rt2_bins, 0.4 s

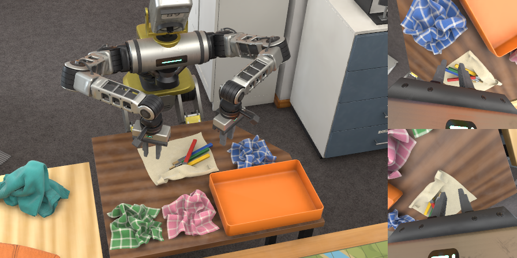R 483 -160 908, -8 0 -100, -49 -87 3, 29. L 477 95 908, -7 0 -100, 55 -83 -4, 29. Base. Camera 1727 -407 2164, -71 22 -67, 28 96 2

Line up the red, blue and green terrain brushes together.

0 110 117 138 127 117 85 188 108 168 138 129 116 173 188 128 128 128
